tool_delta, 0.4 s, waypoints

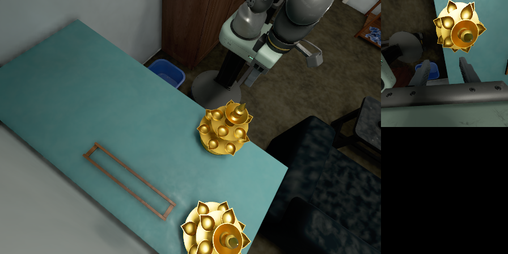R 256 441 361, -1 100 0, -64 0 -76, 56. Camera 808, 13 91 39, 99 -15 0

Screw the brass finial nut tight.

R499498499500500500500
